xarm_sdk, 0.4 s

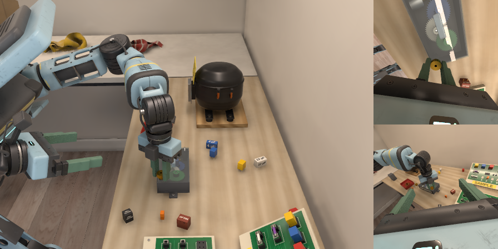R 443 -110 280, 66 69 -29, 73 -69 3, 110. L 557 93 61, -1 0 -100, 91 -42 -1, 25. Base. Camera 762 -724 742, -13 84 -53, 99 15 -1
right.set_servo_cartesian([443.3, -109.8, 279.9, 174.7, -73.0, 51.7])
right.set_gripper_position(850)
left.set_servo_cartesian([556.8, 93.4, 60.8, -179.5, 0.4, 65.3])
left.set_gripper_position(193)
base.move(0.0, 0.0, 0.0)

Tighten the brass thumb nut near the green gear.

right.set_servo_cartesian([443.6, -109.9, 279.8, 174.8, -73.0, 51.6])
left.set_servo_cartesian([558.0, 94.1, 60.8, -180.3, 0.4, 14.3])
left.set_gripper_position(154)
base.move(0.2, 0.2, 0.0)
